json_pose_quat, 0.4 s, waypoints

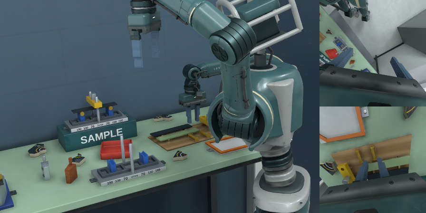R 366 -350 997, 0 0 -100, 65 76 0, 28. L 276 311 1421, 0 0 -100, 0 100 0, 110. Base. Camera -195 1411 1688, 36 -88 -32, -93 -36 -6
{"right": {"position": [0.366, -0.350, 0.997], "rotation": [0.002, 0.347, 0.938, 0.000], "gripper": 0.028}, "left": {"position": [0.276, 0.311, 1.421], "rotation": [0.000, 0.000, 1.000, 0.000], "gripper": 0.110}, "base": [0.000, 0.000, 0.000]}

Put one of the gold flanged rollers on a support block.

{"right": {"position": [0.368, -0.349, 0.925], "rotation": [0.003, 0.344, 0.939, -0.002]}, "left": {"position": [0.276, 0.312, 1.421]}}
